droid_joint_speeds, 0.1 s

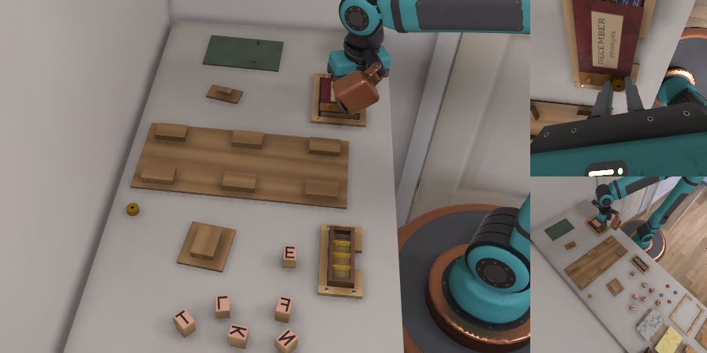R joints 51 -18 129 0 68 -139, 304 -304 40, 0 0 -100, -100 4 0, 21. Camera 795 606 906, -22 -64 -73, -95 30 2

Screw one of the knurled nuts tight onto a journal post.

[-0.03, -0.01, 0.02, -0.03, -0.03, 2.08, 1.00]
